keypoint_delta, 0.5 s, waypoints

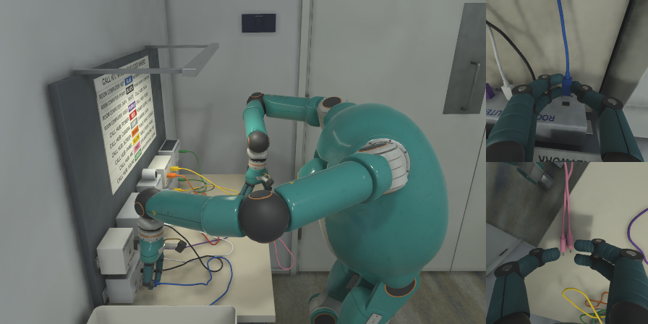R 38 633 1161, -4 100 5, -79 0 -61, 18, tips 0 -18 130, 12 17 130, -12 17 131. L -240 636 762, -11 99 7, -2 7 -100, 8, tips 0 13 144, 12 -13 146, -12 -13 147. Base. Camera 682, 0 38 93, 100 1 0

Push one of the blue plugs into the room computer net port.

R500500501503500501496500496t500500499i500500500m500500500 L491500500503499509502501493t500468480i500528485m500527485 B500500500
